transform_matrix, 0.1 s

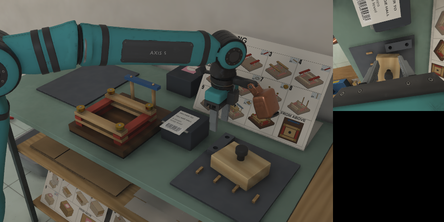R 584 -484 135, 0 1 -100, 99 -16 0, 53. Base. Camera -252 -759 730, 74 40 -54, 47 -88 -1
matrix: 0.156 0.988 0.002 0.584 0.988 -0.156 0.006 -0.484 0.007 0.001 -1.000 0.135; gripper: 0.053
base: 0.000 0.000 0.000

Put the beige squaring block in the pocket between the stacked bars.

matrix: 0.156 0.988 -0.005 0.564 0.988 -0.156 0.003 -0.538 0.002 -0.005 -1.000 0.125
